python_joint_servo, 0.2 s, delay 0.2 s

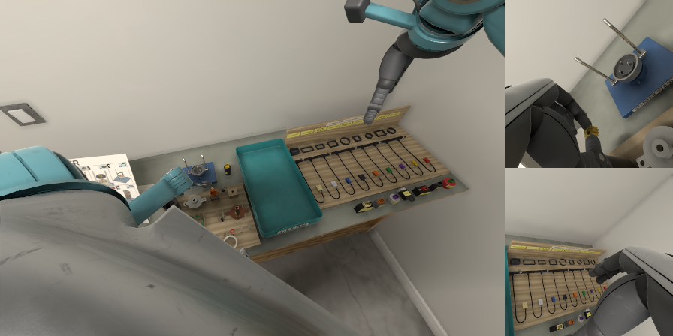R joints 90 5 -62 94 51 -112 73, 458 22 577, 0 0 -100, 100 0 0, 96, tips 15 -12 123, 21 106 124, 4 106 125. L joints -23 28 6 103 -13 -72 65, 256 502 119, -15 15 -98, -54 -84 -4, 4, tips 18 -33 107, 18 -59 108, 7 -44 67. Torso joints 591. Base. Camera 76 41 781, 51 33 -79, 55 -84 0
right.servo_j([1.569, 0.082, -1.091, 1.648, 0.897, -1.948, 1.269])
right.gripper.move(0.096)
right.move_thumb(0.015, -0.012, 0.123)
right.move_index(0.021, 0.106, 0.124)
right.move_middle(0.004, 0.106, 0.125)
left.servo_j([-0.393, 0.493, 0.097, 1.793, -0.223, -1.261, 1.130])
left.gripper.move(0.004)
left.move_thumb(0.018, -0.033, 0.107)
left.move_index(0.018, -0.059, 0.108)
left.move_middle(0.007, -0.044, 0.067)
torso.move(0.591)
base.move(0.000, 0.000, 0.000)

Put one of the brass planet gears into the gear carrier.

left.servo_j([-0.086, 0.578, 0.070, 1.606, -0.113, -1.325, 1.004])
left.gripper.move(0.001)
left.move_thumb(0.018, -0.035, 0.106)
left.move_index(0.019, -0.056, 0.107)
